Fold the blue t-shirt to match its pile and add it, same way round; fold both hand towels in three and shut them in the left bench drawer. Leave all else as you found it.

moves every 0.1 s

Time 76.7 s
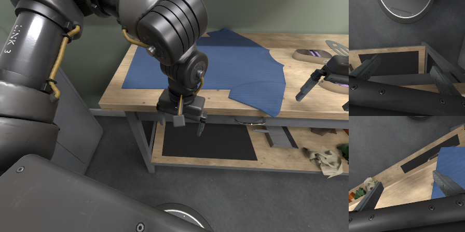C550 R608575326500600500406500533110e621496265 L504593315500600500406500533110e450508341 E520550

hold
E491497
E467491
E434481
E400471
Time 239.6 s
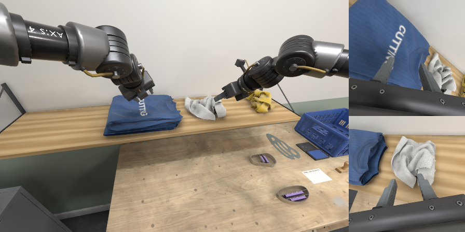C534 R549573393462571559584500554046e625524314 L467567385503571571584460537056e430499287 E483534

R497500501 L498500499 B500500499
B500500497
R498499500 L498499499 B500500496
R498499500 L497499499 B500500495
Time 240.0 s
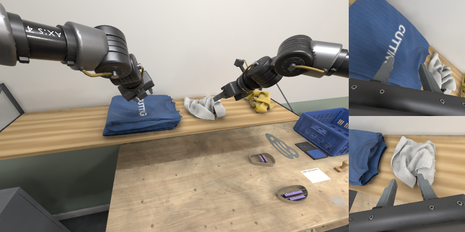C534 R548573393462571559584500554046e624524315 L467567385503571571584460537056e430499287 E483534

R496500500500499500500 L496500499500499500500 B500500494
R494500501 L494500499 B500500492
R493500502500499500500 L493500499500499500500 B500500491
R491500502500498500500 L491500498500498500500 B500500490
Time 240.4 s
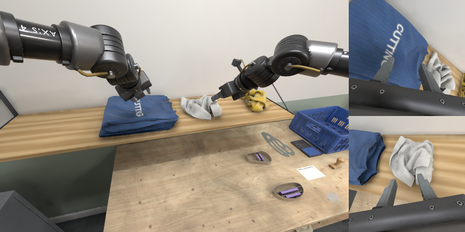C534 R546573394461571559584500555046e622523316 L464567384502570571583459538056e428498286 E483534

R489500502 L490500497 B500500489
R488500502500498500500 L488500496500498500500 B500500487
R487500503500498500500 L487500496500498500500 B500500486
R485499503500497500500e490494506 L486500496500497500500 B500500485
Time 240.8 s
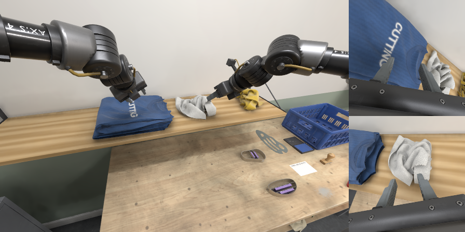C534 R540573395460571558582500557046e619522319 L459567383500571571582459540056e425498285 E483534

R482499503500497500500e488493507 L484500496500497500500 B500500484
R481500503501497500500e488495507 L482500496500497500500 B500500484
R480500503500497500500 L481500494500497500500 B500500483
R479499504500497500500 L481499494500497500500 B500500482
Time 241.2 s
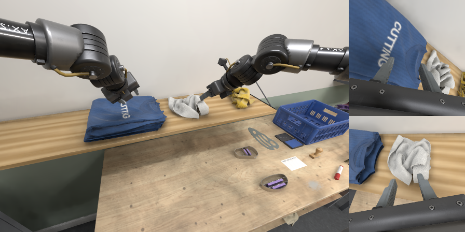C534 R533573396457571556579500561046e613520322 L452567381497570571580459544056e421496283 E483534

R478499504500497501500 L480499494500496500500e490495494 B500500480
R477500503500496500500 L479500493500496500500e490495493 B500500479
R477500503500496500500 L478500492500496500500e488495493 B500500479
R475499502500496500500 L477500491499496500500e487496493 B500500479
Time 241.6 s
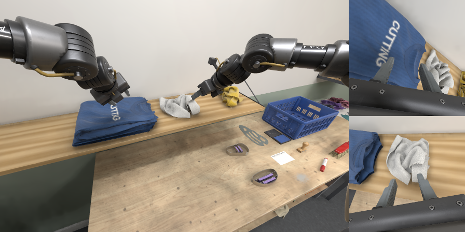C534 R523573397454571553576500565046e606518326 L443567378493570571577459548056e416495281 E483534

R472500502500496500500 L475500490499496500500 B500500477
R471500502501495500500 L475500490500496500500 B500500477
R471500502501495500500 L474500490500495500500 B500500476
R471500501500495500500 L474500489500495500500 B500500476
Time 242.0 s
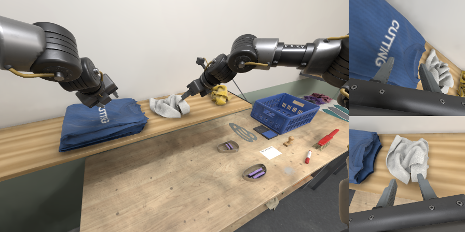C534 R511573398451571551571499570046e598517331 L433567374489571570574459553056e410493277 E483534

R470499501500495501500 L475500488500495500500 B500500476
R469499500500495501500 L474499487500495500500e487495489 B500500475
R469500499500496500500 L473499486500495500500e488495488 B500500475
R468499499500495500500 L473500486500495500500 B500500475
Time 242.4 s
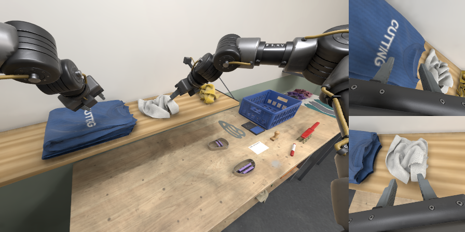C534 R498573398447571547566500575046e588517334 L422567368483570569570459559056e403491272 E483534

R468500499500495500500e475497506 L473500485500495500500 B500500475
R467500498500495500500 L473500485500495500500 B500500474
R468499498501495500500 L473500484499495500500 B500500474
R468499497500495500500 L474500484499495500500 B500500474
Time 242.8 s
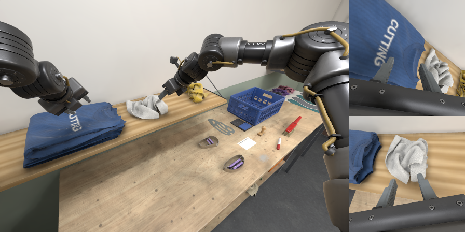C534 R485573397444571543561500580046e578516337 L411566362479571567566459563056e397491267 E483534

R467500496500495500500 L474500483500495500500 B500500474
R467500495500495500500 L474500482500494501500e488495486 B500500475
R467500495500495501500 L474500481500494500500e489495485 B500500475
R468499494500495501500 L475500481500495500500 B500500475
